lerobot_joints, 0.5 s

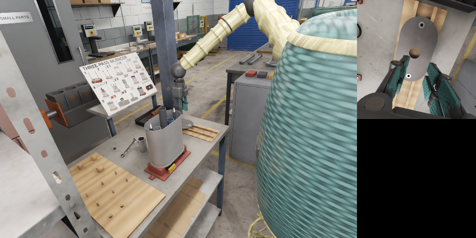R joints 148 60 2 111 -73 -52 41, 602 -545 116, -1 1 -100, -29 -96 -1, 39. Torso joints 750. Base. Camera 240 414 627, 32 -81 -49, -94 -33 -7
{"j1.pos": 147.7, "j2.pos": 60.2, "j3.pos": 2.4, "j4.pos": 110.6, "j5.pos": -73.3, "j6.pos": -52.0, "j7.pos": 41.0, "grip.pos": 35, "t1.pos": 749.6, "forward.pos": 0.0, "left.pos": 0.0, "turn_left.pos": 0.0}

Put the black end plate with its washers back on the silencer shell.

{"j1.pos": 145.7, "j2.pos": 60.4, "j3.pos": 2.8, "j4.pos": 110.3, "j5.pos": -74.4, "j6.pos": -50.4, "j7.pos": 40.3, "grip.pos": 35, "t1.pos": 750.0, "forward.pos": 0.0, "left.pos": 0.0, "turn_left.pos": 0.0}
